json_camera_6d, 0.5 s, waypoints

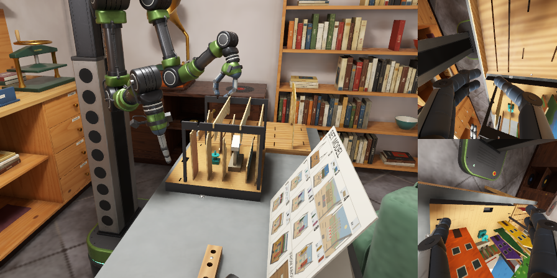R -147 6 1058, 11 56 82, -18 -80 57, 126, tips 0 -75 145, 12 74 146, -12 74 146. L 58 -202 1397, -38 88 28, 85 45 -27, 23, tips 0 21 146, 12 -20 147, -12 -20 147. Base. Camera 529, 0 -93 -38
{"right": {"position": [-0.147, 0.006, 1.058], "rotation": [-0.977, 0.214, -0.013, -0.183, -0.802, 0.568], "gripper": 0.126, "thumb": [0.000, -0.075, 0.145], "index": [0.012, 0.074, 0.146], "middle": [-0.012, 0.074, 0.146]}, "left": {"position": [0.058, -0.202, 1.397], "rotation": [0.365, -0.137, 0.921, 0.852, 0.449, -0.271], "gripper": 0.023, "thumb": [0.000, 0.021, 0.146], "index": [0.012, -0.020, 0.147], "middle": [-0.012, -0.020, 0.147]}, "base": [0.000, 0.000, 0.000]}

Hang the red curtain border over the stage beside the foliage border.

{"right": {"position": [-0.147, 0.006, 1.058], "rotation": [-0.977, 0.214, -0.013, -0.183, -0.802, 0.569], "gripper": 0.126, "thumb": [0.000, -0.075, 0.145], "index": [0.012, 0.074, 0.146], "middle": [-0.012, 0.074, 0.147]}, "left": {"position": [-0.012, -0.119, 1.501], "rotation": [0.218, -0.353, 0.910, 0.964, 0.223, -0.144], "gripper": 0.024, "thumb": [0.000, 0.020, 0.146], "index": [0.012, -0.020, 0.147], "middle": [-0.012, -0.019, 0.147]}, "base": [0.000, 0.000, 0.000]}
